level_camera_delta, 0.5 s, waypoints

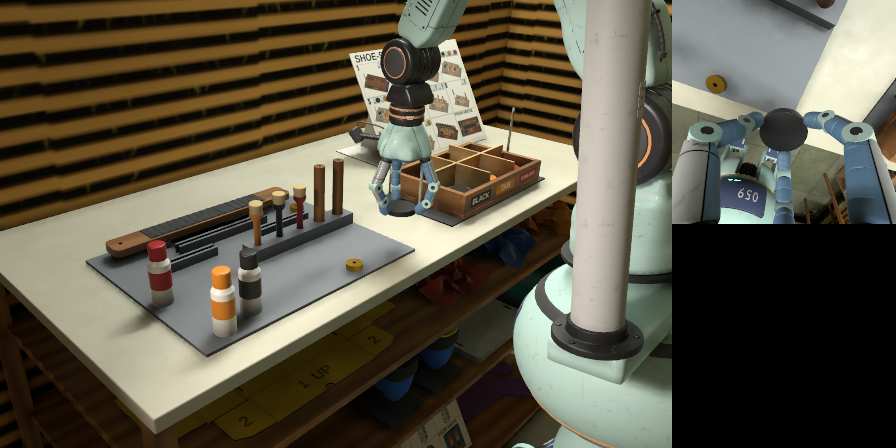R 123 431 1009, 0 100 -1, 81 1 59, 52, tips 0 -34 146, 29 17 146, -30 17 146. Base. Camera 527, 1 43 91, 100 -2 0

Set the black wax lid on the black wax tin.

R620500658501507499485t500505498i493496498m507496498 B500500500
